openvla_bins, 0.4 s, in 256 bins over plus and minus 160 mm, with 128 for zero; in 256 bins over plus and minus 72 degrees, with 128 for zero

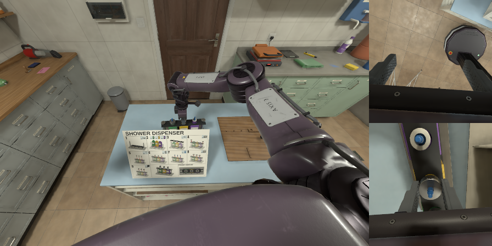R -6 -18 772, 6 61 79, 1 79 -61, 35. L -542 151 255, 0 62 79, 95 -24 18, 110. Base. Head -17 52. Camera 753, 0 -61 -79

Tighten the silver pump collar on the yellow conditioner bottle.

127 126 129 128 111 105 0 128 128 128 128 128 128 255 128 128 128 128 128
